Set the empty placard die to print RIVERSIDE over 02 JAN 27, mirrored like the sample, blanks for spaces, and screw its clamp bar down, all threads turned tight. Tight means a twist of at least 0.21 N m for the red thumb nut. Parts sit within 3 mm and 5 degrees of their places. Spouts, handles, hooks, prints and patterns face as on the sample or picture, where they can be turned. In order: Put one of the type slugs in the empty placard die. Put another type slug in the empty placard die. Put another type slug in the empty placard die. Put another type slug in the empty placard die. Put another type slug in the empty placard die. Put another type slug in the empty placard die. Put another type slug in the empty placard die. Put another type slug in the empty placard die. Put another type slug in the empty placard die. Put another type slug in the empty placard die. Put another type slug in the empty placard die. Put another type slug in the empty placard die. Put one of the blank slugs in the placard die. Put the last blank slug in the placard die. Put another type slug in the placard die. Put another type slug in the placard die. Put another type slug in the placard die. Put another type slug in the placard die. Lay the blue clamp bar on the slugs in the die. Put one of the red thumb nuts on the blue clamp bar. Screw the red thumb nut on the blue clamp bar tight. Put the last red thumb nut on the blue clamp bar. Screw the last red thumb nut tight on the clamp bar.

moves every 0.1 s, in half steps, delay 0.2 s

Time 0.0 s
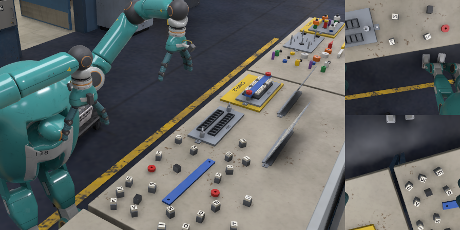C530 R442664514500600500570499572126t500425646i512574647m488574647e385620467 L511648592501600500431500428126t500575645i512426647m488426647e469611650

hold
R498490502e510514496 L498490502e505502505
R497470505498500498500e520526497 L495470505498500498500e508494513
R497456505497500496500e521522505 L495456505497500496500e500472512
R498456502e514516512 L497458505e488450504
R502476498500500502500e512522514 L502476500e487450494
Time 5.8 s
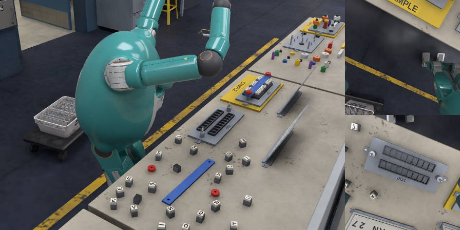C530 R553655636500600501512499599126t500425646i512574647m488574647e540630569 L562639740501600500488500401126t500575645i512426647m488426647e493602760

R516530482500506500500t500512500i500488500m500488500e489490469 L481540533
R517536480500508500500t500510499i500489499m500489499e489492469 L476548537
R516532482500508500500t500507499i500490499m500490499e489490474 L478546534e504592561
R511520488t500506500i500489500m500489500e493494483 L487532520e520582544
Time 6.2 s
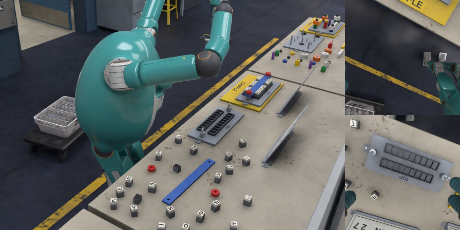C530 R556660633500600501515499599109t500436646i512562647m488562647e538628565 L559646745501600500488500401126t500575645i512426647m488426647e491607766

R506510492500504500500t500506500i500488500m500488500e497498492 L493518510e523560526
R503504495t500506500i500488500m500488500e497496494 L494508508e518548518
R503506495500504500500t500508500i500488500m500488500e497498496 L493510510e510536512
R502506496t500508500i500488500m500488500e497498496 L494512511e499518506
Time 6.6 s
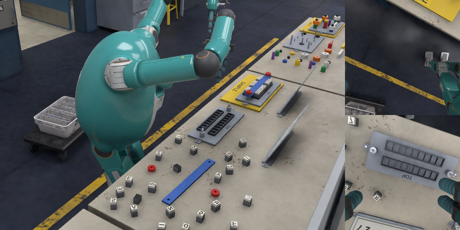C530 R558664630500600501519499598088t500444646i512549647m488549647e537627561 L556652749501600500488500401126t500575645i512426647m488426647e493625776

R504506497500502500500t500509500i500488500m500488500 L494512511500498500500e492508503
R504506497500502500500t500509500i500488500m500488500 L493510510e488504501
R502508496500504500500t500509500i500489500m500489500 L494510508
R502506496t500510500i500495500m500495500 L494508508
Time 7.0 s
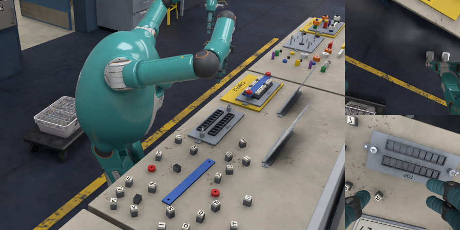C530 R559666629500600501521499598064t500454646i512535647m488535647e536627560 L555654751501600500489500401126t500575645i512426647m488426647e494630778

R505506496500502500500t500512500i500496500m500496500 L494508508
R505506496500504500500t500512500 L495510509
R502506496t500503499i500495499m500495499 L495510509e494506503
R502506496500502500500t500501500i500499500m500499500 L494510508500498500500e489504503
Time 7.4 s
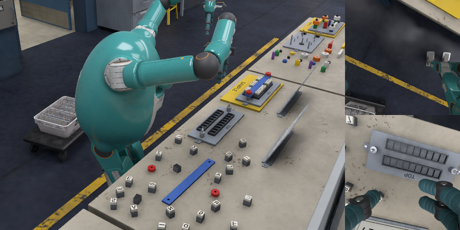C530 R559667629500600501523499597043t500467646i512527647m488527647e536628559 L553656753501600500489500401126t500575645i512426647m488426647e492633779

R503506495500504500500t500505499i500497499m500497499 L494510508
R505508496t500514497i500492498m500492498 L495512509
R504506497500502500500t500503500i500501500m500501500 L496510507
R504506497500504500500i500504501m500504501 L495510509
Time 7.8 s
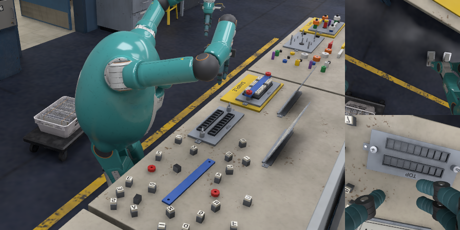C530 R560669628500600501526499597034t500472645i512523646m488523646e536628559 L552659755501600500490500401126t500575645i512426647m488426647e490634780

R508518489500512500500 L487526520e482520509
R519538476500522500500 L472552540e464544517
R527552471500528500500 L470558545e459548517
R527554469498530499500 L478544534500498500500e465532511
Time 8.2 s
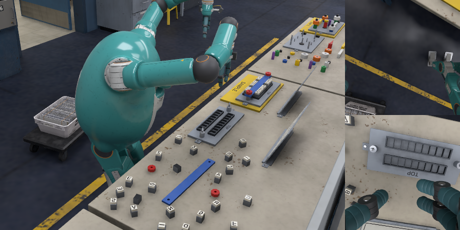C530 R562672626500600501532499595034t500474645i512525646m488525646e536630557 L550663758500600500489500401126t500575645i512426647m488426647e488638782

R528554467498530499500 L488524519e479512505
R528556465500530500500 L496510507
R528554467500530500500
R528558467500530500500
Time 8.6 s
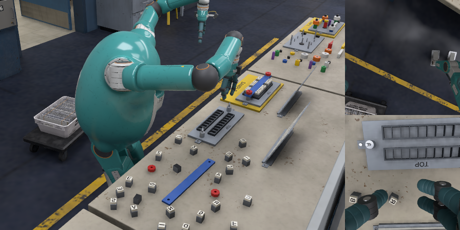C530 R568684619500600500552500585035t500474645i512525646m488525646e536635553 L546671765500600500490500400126t500575645i512426647m488426647e481645784

R527554469501530498500
R527554467498530499500
R527554467498530499500
R527554469500530500500
